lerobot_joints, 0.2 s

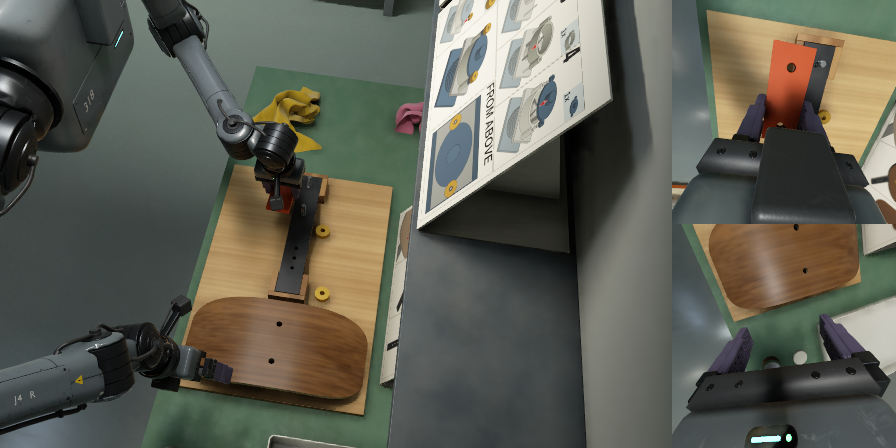R joints -16 80 -40 129 -19 -29 -167, 262 -287 174, 31 27 -91, 95 -11 29, 94. L joints 1 24 -51 104 39 -100 99, 318 177 109, 0 25 -97, 100 -5 -1, 49. Torso joints 689. Base. Camera 516 -752 1349, -5 57 -82, 99 15 5
{"right_j1.pos": -15.6, "right_j2.pos": 79.9, "right_j3.pos": -40.3, "right_j4.pos": 128.7, "right_j5.pos": -19.2, "right_j6.pos": -29.5, "right_j7.pos": -167.5, "right_grip.pos": 100, "left_j1.pos": 0.9, "left_j2.pos": 23.6, "left_j3.pos": -51.1, "left_j4.pos": 104.1, "left_j5.pos": 39.4, "left_j6.pos": -99.8, "left_j7.pos": 99.4, "left_grip.pos": 53, "t1.pos": 689.2, "forward.pos": 0.0, "left.pos": 0.0, "turn_left.pos": 0.0}

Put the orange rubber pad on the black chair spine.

{"right_j1.pos": -15.6, "right_j2.pos": 79.9, "right_j3.pos": -40.3, "right_j4.pos": 128.6, "right_j5.pos": -19.2, "right_j6.pos": -29.4, "right_j7.pos": -167.5, "right_grip.pos": 100, "left_j1.pos": 1.8, "left_j2.pos": 22.9, "left_j3.pos": -50.9, "left_j4.pos": 102.4, "left_j5.pos": 40.2, "left_j6.pos": -99.9, "left_j7.pos": 101.0, "left_grip.pos": 46, "t1.pos": 689.2, "forward.pos": 0.2, "left.pos": 0.0, "turn_left.pos": 0.0}
